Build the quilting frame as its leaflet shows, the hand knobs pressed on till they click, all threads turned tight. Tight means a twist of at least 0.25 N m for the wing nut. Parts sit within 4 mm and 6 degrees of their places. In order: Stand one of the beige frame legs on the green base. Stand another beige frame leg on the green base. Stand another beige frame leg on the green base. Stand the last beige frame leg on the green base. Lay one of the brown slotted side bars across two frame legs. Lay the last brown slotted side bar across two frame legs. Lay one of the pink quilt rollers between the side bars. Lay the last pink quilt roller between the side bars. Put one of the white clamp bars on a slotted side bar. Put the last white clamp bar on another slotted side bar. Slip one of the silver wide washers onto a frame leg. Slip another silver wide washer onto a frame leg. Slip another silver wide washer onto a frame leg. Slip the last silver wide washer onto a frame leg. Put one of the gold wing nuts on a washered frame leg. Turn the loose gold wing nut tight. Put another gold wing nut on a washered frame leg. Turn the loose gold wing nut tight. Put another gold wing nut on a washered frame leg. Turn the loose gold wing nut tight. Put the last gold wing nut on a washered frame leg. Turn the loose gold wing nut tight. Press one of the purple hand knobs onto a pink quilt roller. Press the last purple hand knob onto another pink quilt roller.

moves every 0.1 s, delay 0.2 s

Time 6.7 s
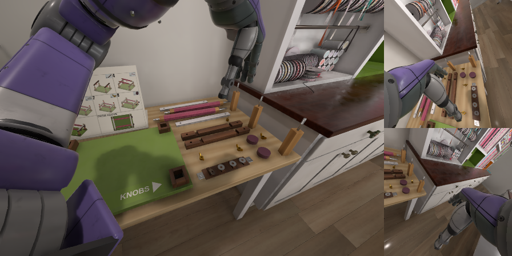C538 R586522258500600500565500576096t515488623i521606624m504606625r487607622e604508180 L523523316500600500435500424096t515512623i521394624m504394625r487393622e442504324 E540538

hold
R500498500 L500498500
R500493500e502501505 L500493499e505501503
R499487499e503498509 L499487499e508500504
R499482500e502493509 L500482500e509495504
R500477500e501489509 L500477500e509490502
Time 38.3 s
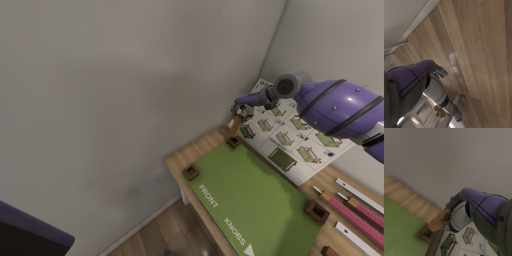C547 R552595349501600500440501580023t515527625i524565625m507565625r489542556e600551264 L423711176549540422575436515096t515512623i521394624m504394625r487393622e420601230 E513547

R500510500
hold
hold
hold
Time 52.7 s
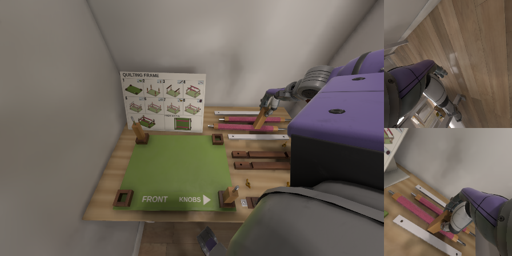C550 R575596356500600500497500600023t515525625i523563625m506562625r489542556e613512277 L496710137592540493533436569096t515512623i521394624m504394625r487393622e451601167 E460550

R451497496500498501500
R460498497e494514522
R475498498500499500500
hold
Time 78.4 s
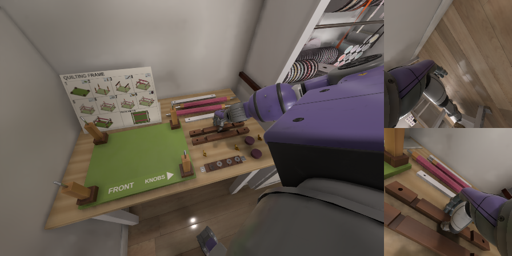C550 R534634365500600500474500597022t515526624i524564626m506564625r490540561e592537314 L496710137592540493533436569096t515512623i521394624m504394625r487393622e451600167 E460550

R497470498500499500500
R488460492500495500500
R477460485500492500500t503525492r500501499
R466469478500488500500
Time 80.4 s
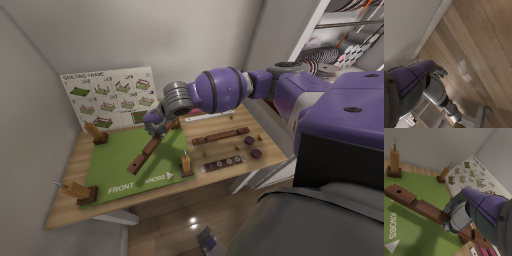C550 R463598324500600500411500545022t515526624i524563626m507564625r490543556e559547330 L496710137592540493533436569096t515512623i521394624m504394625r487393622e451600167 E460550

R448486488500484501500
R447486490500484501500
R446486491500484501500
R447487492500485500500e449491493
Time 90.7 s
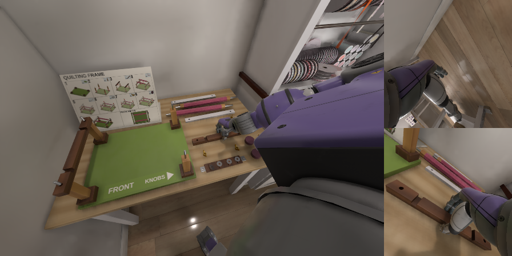C550 R538635352500600500474500597035t515521625i524572626m507570626r490540566e596534311 L496710137592540493533436569096t515512623i521394624m504394625r487393622e451600167 E460550

Rt500506500i500494500m500494500
Rt500501500i500494500m500500499
Rt500503499i499498500m500497499
Rt500513496i499495498m499493497r500500499
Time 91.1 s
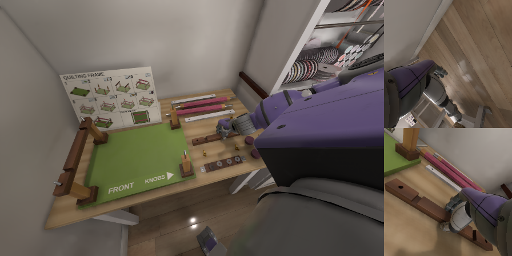C550 R538636352500600500474500597025t515525625i524565626m507565626r490540566e595535311 L496710137592540493533436569096t515512623i521394624m504394625r487393622e451600167 E460550

Rt501522494i498491497m499489497r500500497
Rt502527491i498488496m499487495
Rr500500497
Rr500500497
hold
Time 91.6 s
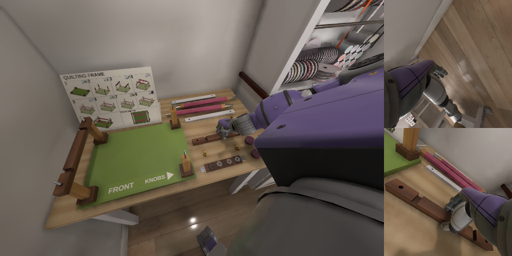C550 R538636352500600500474500597023t515526624i523564625m506564626r490540563e595535311 L496710137592540493533436569096t515512623i521394624m504394625r487393622e451600167 E460550

Rr500500497
R500498500500499500500
R497487501500498500500r500501497
R493475503500495500500
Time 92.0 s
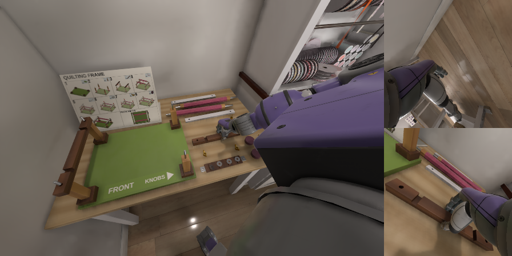C550 R538636352500600500474500597022t515527624i523564626m506564626r490541560e595535311 L496710137592540493533436569096t515512623i521394624m504394625r487393622e451600167 E460550

R484468506500489500500
R477470508500484500500i499488496r500501499
R473470509500482500500
R472470509500481500500
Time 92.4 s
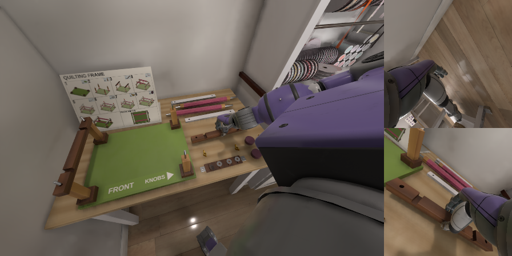C550 R535628353500600500466500594022t515527624i523564626m506564626r490541557e597531309 L496710137592540493533436569096t515512623i521394624m504394625r487393622e450600167 E460550

R472470508500481500500m499487494r500501499
R472470508500480500500
R473472505500480500500
R474472502500480501500
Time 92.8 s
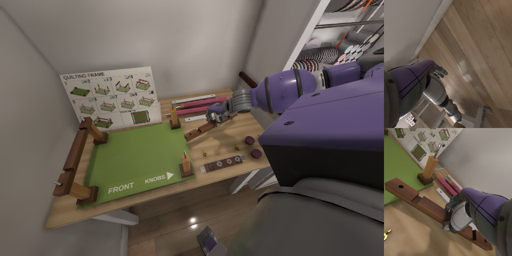C550 R523615357500600500443500582022t515527624i524564625m506564626r490543556e597529310 L496710137592540493533436569096t515512623i521394624m504394625r487393622e451600167 E460550

R474472497500481500500
R474472494500481500500
R474473490500480500500
R475473488500480500500
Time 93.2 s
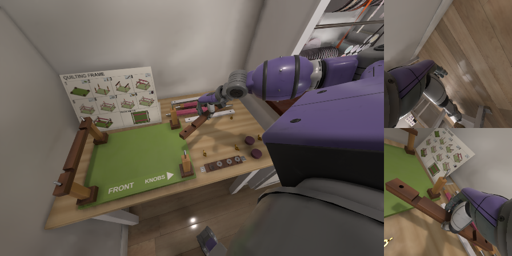C550 R513604358500600500423500564022t515527624i524564625m506564626r490543556e595530312 L496710137592540493533436569096t515512623i521394624m504394625r487393622e451600167 E460550

R476474484500481500500
R477474481500481500500
R476474479499481500500e490502510
R477475478499481500500e487501511
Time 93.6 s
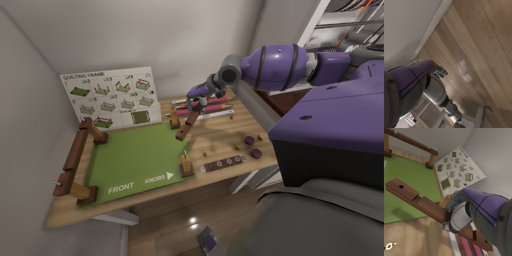C550 R502593353500600501408500540022t515527624i524564625m506564626r490543556e592532314 L496710137592540493533436569096t515512623i521394624m504394625r487393622e451600167 E460550

R476474478500481500500
R476476477500480500500
R478479479500481500500
R481486482499481500500
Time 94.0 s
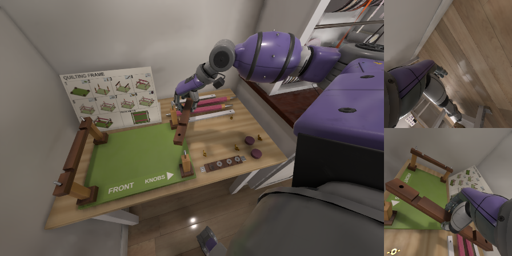C550 R491581343500600501400500510022t515527624i524564625m506564626r490543556e585534320 L496710137592540493533436569096t515512623i521394624m504394625r487393622e451600167 E460550

R487503488499482500500
R493519494499483500500
R498527498500488500500
R500524499500493500500
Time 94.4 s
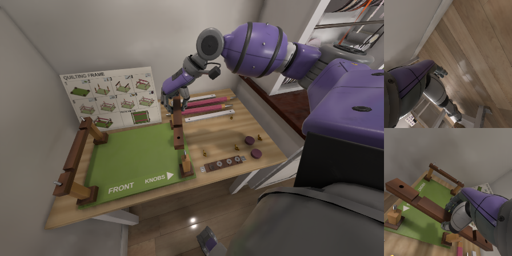C550 R485577337500600500401500486022t515527624i524564625m506564626r490543556e579536324 L496710137592540493533436569096t515512623i521394624m504394625r487393622e451600167 E460550

R500514500
hold
hold
hold
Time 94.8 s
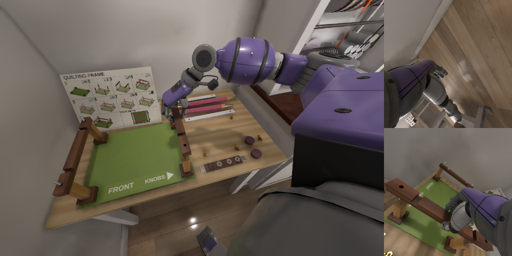C550 R484587336500600500403500474022t515527624i524564625m506564626r490543556e577539324 L496710137592540493533436569096t515512623i521394624m504394625r487393622e451600167 E460550

hold
R500500500500500501500
R499502500
R499504499500500501500
R499505499
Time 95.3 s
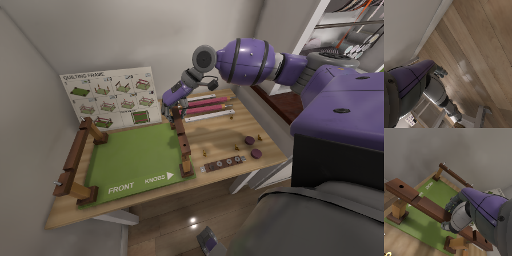C550 R484587336499600500403499474022t515527624i524564625m506564626r490543556e577539324 L496710137592540493533436569096t515512623i521394624m504394625r487393622e451600167 E460550

R500504500500499501500
R500504500
R500504500
R500505500
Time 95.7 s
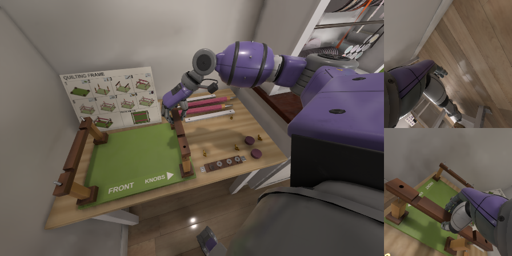C550 R484589336498600500404498473022t515527624i524564625m506564626r490543556e577540324 L496710137592540493533436569096t515512623i521394624m504394625r487393622e451600167 E460550

R500504500
Rt502525492i498487496m500487495
hold
hold
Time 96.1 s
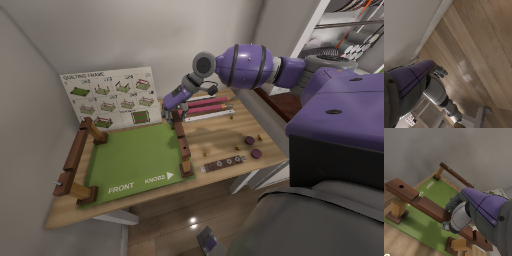C550 R484590336498600500404498473022t515527624i524564625m506564626r490543556e577540324 L496710137592540493533436569096t515512623i521394624m504394625r487393622e451600167 E460550

R500505500
R500511500500501499500
R500515500
R500514500
R500514500
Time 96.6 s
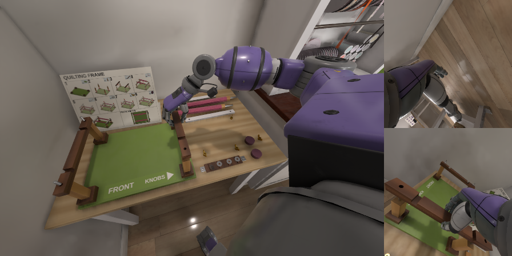C550 R484593336499600500404499474022t515527624i524564626m506564626r490543556e577541324 L496710137592540493533436569096t515512623i521394624m504394625r487393622e451600167 E460550

R500513500
R500513500
R500512500
R500507500
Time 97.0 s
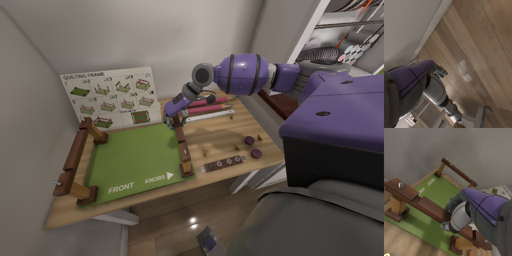C550 R484599336499600500403499474022t515527624i524564626m507564626r490543556e577543324 L496710137592540493533436569096t515512623i521394624m504394625r487393622e451600167 E460550

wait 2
Rt501513497i499493498m500493498
Rt500501500i500500501m500499500
R500501500t500499500i500501500m500501500
R500498500t500499500i500502500m500502500
R501486501t500499499i500502499m500502499e501492501
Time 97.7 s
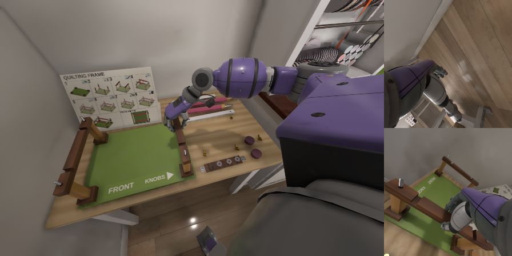C550 R484601336499600500403499474025t515525625i524565626m507564626r490543556e577544324 L496710137592540493533436569096t515512623i521394624m504394625r487393622e451600167 E460550

R502473504500503500500t500498500i500503500m500503500
R507467519501513501500t500493500i500508500m500508500r500498504
R514473534501524501500t500489500i500513500m500513500r500499505
R519488547501533502500t500489500i500513500m500513500r500499505
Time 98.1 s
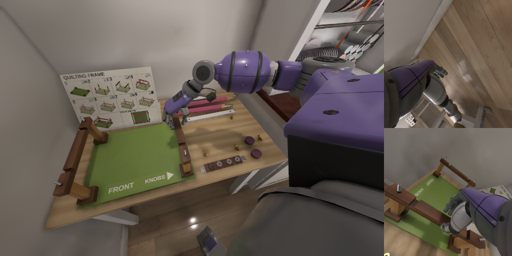C550 R484594337499600500403499477030t515523624i524568626m507568626r490543556e577541324 L496710137592540493533436569096t515512623i521394624m504394625r487393622e451600167 E460550

R520503551501536502500t500494500r500499505
R521510552501537502500r500499505
R521511552501537502500r500499504
R521512554502538502500
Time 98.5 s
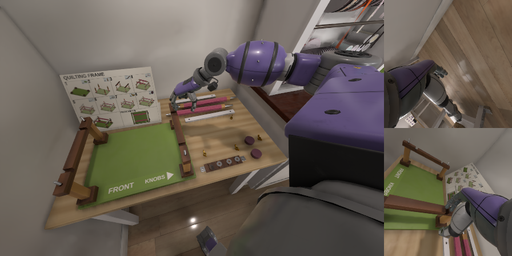C550 R492591356497600502403497523055t515512625i524582626m507582626r490541563e583537321 L496710137592540493533436569096t515512623i521394624m504394625r487393622e451600167 E460550

R521512553502537501500
R520513553502537501500
R520515553502537501500
R519525550502535501500e480513510
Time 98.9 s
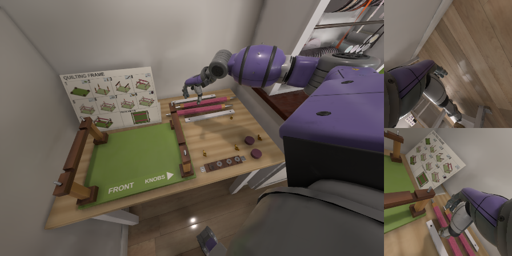C550 R501595379497600505429494570056t515511625i524582626m507582626r490540566e583538321 L496710137592540493533436569096t515512623i521394624m504394625r487393622e451600167 E460550

R517536546502533501500
R512545534502524501500
R508550521502515500500
R505544510501508500500
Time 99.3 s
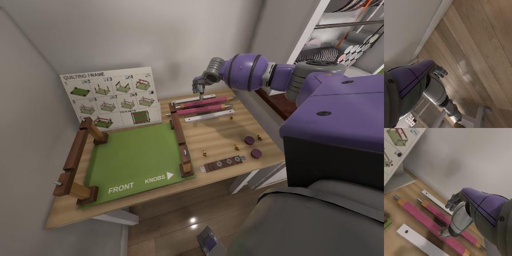C550 R508606399498600507470492595056t515511625i524582626m507582626r490540566e575544325 L496710137592540493533436569096t515512623i521394624m504394625r487393622e451600167 E460550

R502533503
R500518500
hold
hold
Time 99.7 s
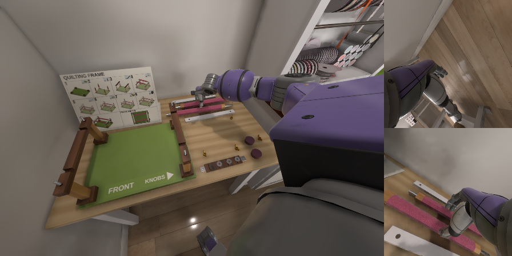C550 R510622403498600508479491597056t515511625i524582626m507582626r490540566e569552326 L496710137592540493533436569096t515512623i521394624m504394625r487393622e451600167 E460550

hold
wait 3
R499510500t500505500i500495500m499494500
R499519500
R499524499t500505500i500495500m500494500
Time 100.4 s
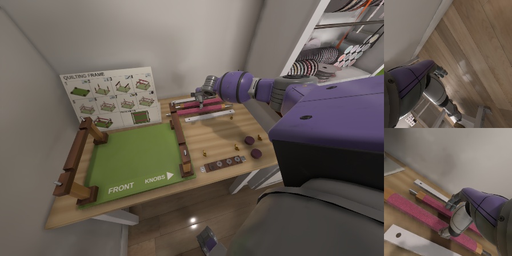C550 R510623403498600509479491597056t515512625i524582626m507582626r490540566e568553326 L496710137592540493533436569096t515512623i521394624m504394625r487393622e451600167 E460550

R500523500t500504500i500494500m500494500
R500518500t500504500i500494500m500494500
R500512500t500504500i500493500m500494500
R500506500t500504500i500493500m500494500
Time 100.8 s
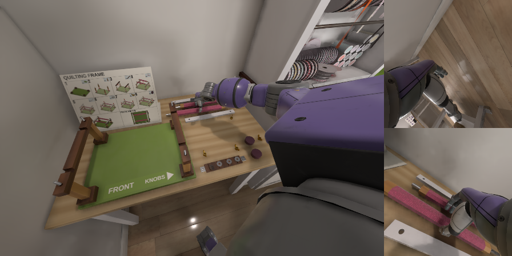C550 R509631402498600508479491597043t515517625i524576626m506575626r490540566e565557325 L496710137592540493533436569096t515512623i521394624m504394625r487393622e451600167 E460550

R500502500t500505500i500493500m500494500
Rt500505500i500493500m500494500
Rt500505499i500498499m500498499
Rt501509498i499494498m500495497r500500499
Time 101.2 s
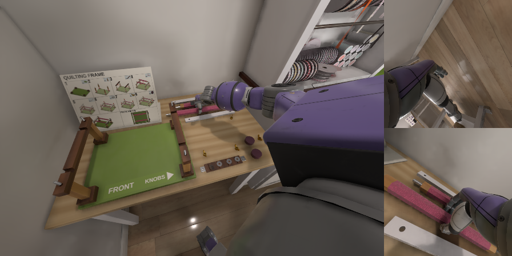C550 R509635403498600509479491597030t515522625i524567626m506567626r490540566e564559325 L496710137592540493533436569096t515512623i521394624m504394625r487393622e451600167 E460550

Rt501518495i498490497m500491496r500500497
Rt502525492i498487496m499487495
Rr500500497
Ri498486496r500500497
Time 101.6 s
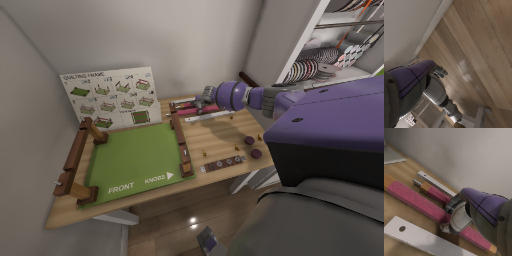C550 R509635402498600509479491597027t515524624i524565626m506566625r490540565e564559325 L496710137592540493533436569096t515512623i521394624m504394625r487393622e451600167 E460550

Rr500500497
Rr500500497
hold
Ri498487496r500501497
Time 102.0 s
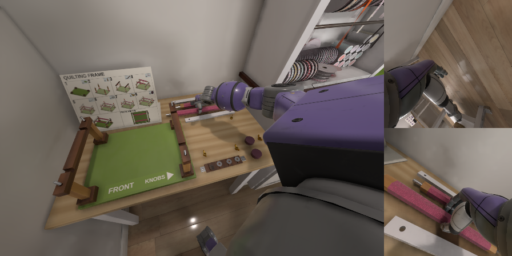C550 R509635402498600509479491597026t515524624i524565626m506565625r490540561e564559325 L496710137592540493533436569096t515512623i521394624m504394625r487393622e451600167 E460550

hold
hold
R501499500t502525493r500501499
hold
R500499500
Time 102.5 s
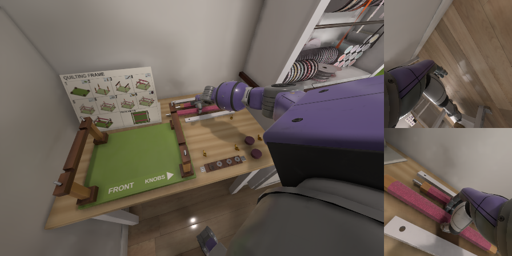C550 R509635402498600509479491597026t515524624i524565626m506565625r490541557e564559325 L496710137592540493533436569096t515512623i521394624m504394625r487393622e451600167 E460550

Rr500501499
hold
R500491500
R500477500e508486503
R500462500e513479503
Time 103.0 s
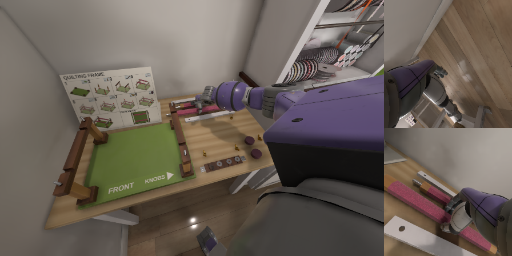C550 R510635402498600509479491597026t515524624i524565626m506565625r490543556e564559325 L496710137592540493533436569096t515512623i521394624m504394625r487393622e451600167 E460550

R499451499500499500500e516475502
R494447497
R486448495
R475456491
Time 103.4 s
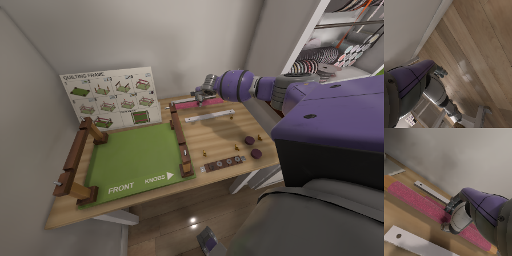C550 R509618402498600509478491597026t515524624i524565626m506565625r490543555e569552326 L496710137592540493533436569096t515512623i521394624m504394625r487393622e451600167 E460550

R463464488
R456473486
R452476484500499500500
R453477482
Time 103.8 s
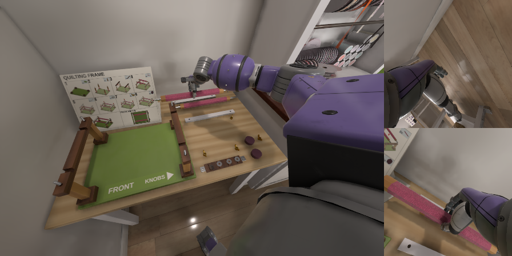C550 R498602398498600509478491597026t515524624i523565626m506565625r490543555e568547327 L496710137592540493533436569096t515512623i521394624m504394625r487393622e451600167 E460550

R454478478e471498508
R458479474e473496507
R461479468500499500500e476497506
R467482463e479499504
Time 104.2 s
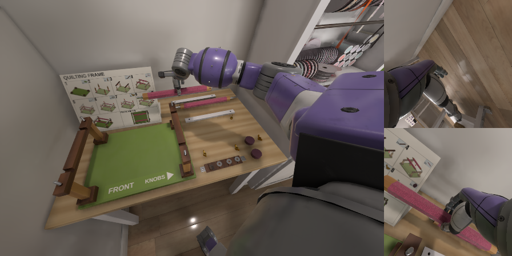C550 R479593390498600509478491597026t515524624i523565626m506565625r490543555e556547331 L496710137592540493533436569096t515512623i521394624m504394625r487393622e451601167 E460550

R471482458e482499503
R475484454e484499502
R480486451
R484487449
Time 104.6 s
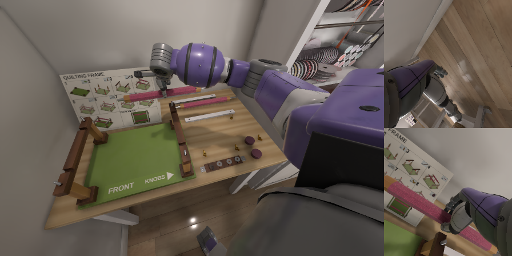C550 R464584372498600509477490597026t515524624i523565626m506565625r490543555e546546333 L496709137592540493533436569096t515512623i521394624m504394625r487393622e450600167 E460550

R486488449499499500500
R486489448
R487489448e476498500
R486489447e471497499
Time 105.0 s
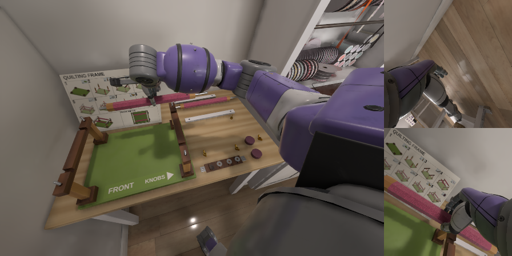C550 R458579351497600509476490597026t515524624i523565626m506565625r490543555e539547333 L496710137592540493533436569096t515512623i521394624m504394625r487393622e450600167 E460550

R486488448e468488500
R486488447499499499500e465479500
R486488448e463470499
R486489447e460468495
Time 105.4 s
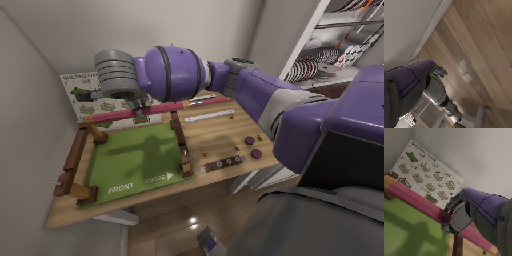C550 R452575330497600509476491597026t515524624i523565626m506565625r490543555e527543333 L496710137592540493533436569096t515512623i521394624m504394625r487393622e451600167 E460550

R486490448e458465491
R487501453e461467488
R490519461500499499500e468475488
R494536475e477485490
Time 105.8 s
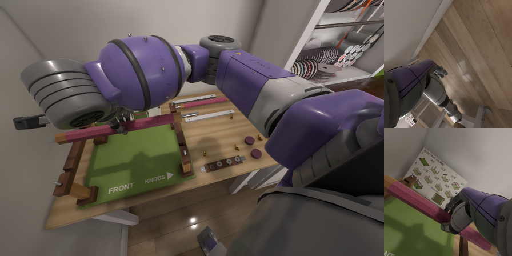C550 R446572309498600509475491596026t515524624i523565626m506565625r490543555e510530330 L496710137592540493533436569096t515512623i521394624m504394625r487393622e451600167 E460550

R497546489t502525492m500489496e485490493
R499544498e489492494
R500533500e493497496
R501521500e496502498
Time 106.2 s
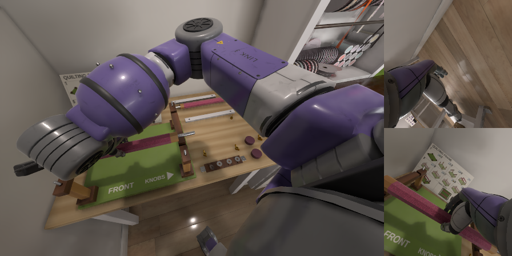C550 R445587302498600509475491596026t514524624i523565626m506565625r490543555e503526327 L496710137592540493533436569096t515512623i521394624m504394625r487393622e451600167 E460550

hold
hold
hold
hold
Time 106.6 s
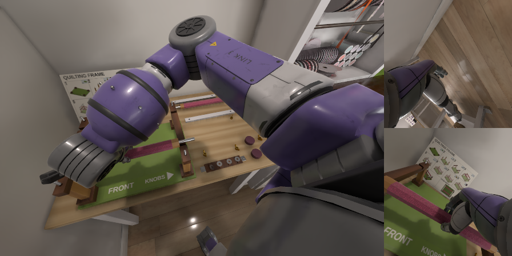C550 R445594302498600509474491596026t514524624i524565626m506565626r490543555e501525325 L496710137592540493533436569096t515512623i521394624m504394625r487393622e450600167 E460550

hold
R500501500
R499503500499500501500
R498505500
R498505500500500502500
R499504500
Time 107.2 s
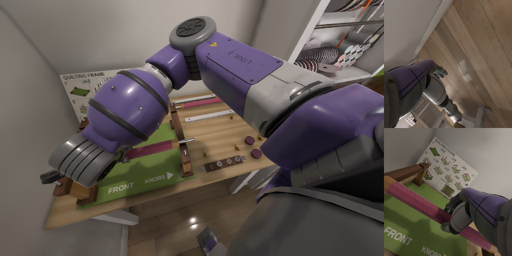C550 R445595302498600509474491596026t514524624i524565626m506565626r490543555e501526326 L496710137592540493533436569096t515512623i521394624m504394625r487393622e450600167 E460550

R500504500500500501500
R500505500
R500506500
R500506500
